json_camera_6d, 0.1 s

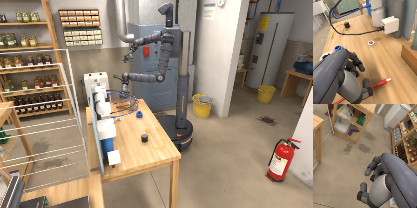R -294 -425 1949, 4 95 32, -98 10 -17, 8, tips 18 30 106, 18 64 108, 6 43 74, -10 41 66, -21 40 60. L -310 -40 1624, -32 93 18, -40 -30 87, 8, tips 18 -30 106, 18 -64 107, 7 -44 74, -10 -40 66, -22 -39 59. Base. Camera 766, -1 -89 -45
{"right": {"position": [-0.294, -0.425, 1.949], "rotation": [0.197, 0.310, -0.930, -0.980, 0.101, -0.174], "gripper": 0.008, "thumb": [0.018, 0.030, 0.106], "index": [0.018, 0.064, 0.108], "middle": [0.006, 0.043, 0.074], "ring": [-0.010, 0.041, 0.066], "little": [-0.021, 0.040, 0.060]}, "left": {"position": [-0.310, -0.040, 1.624], "rotation": [-0.859, -0.207, -0.468, -0.400, -0.301, 0.866], "gripper": 0.008, "thumb": [0.018, -0.030, 0.106], "index": [0.018, -0.064, 0.107], "middle": [0.007, -0.044, 0.074], "ring": [-0.010, -0.040, 0.066], "little": [-0.022, -0.039, 0.059]}, "base": [0.000, 0.000, 0.000]}

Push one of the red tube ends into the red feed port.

{"right": {"position": [-0.294, -0.425, 1.949], "rotation": [0.197, 0.310, -0.930, -0.980, 0.101, -0.174], "gripper": 0.008, "thumb": [0.018, 0.030, 0.106], "index": [0.018, 0.063, 0.108], "middle": [0.007, 0.043, 0.074], "ring": [-0.010, 0.041, 0.065], "little": [-0.021, 0.040, 0.060]}, "left": {"position": [-0.301, -0.032, 1.633], "rotation": [-0.822, -0.230, -0.521, -0.433, -0.343, 0.834], "gripper": 0.009, "thumb": [0.018, -0.030, 0.106], "index": [0.017, -0.064, 0.107], "middle": [0.007, -0.044, 0.074], "ring": [-0.010, -0.040, 0.065], "little": [-0.021, -0.039, 0.060]}, "base": [0.000, 0.000, 0.000]}
